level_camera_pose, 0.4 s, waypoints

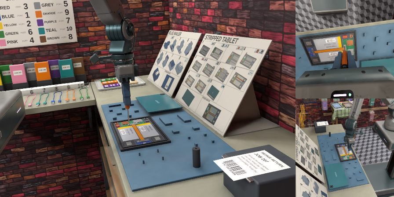R -88 263 907, 0 100 0, -22 0 98, 15. Base. Camera 359, -2 28 96, 100 8 0
R478566477500600500478500598015 B500500500

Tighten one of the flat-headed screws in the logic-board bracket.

R478567477500600499499501600000
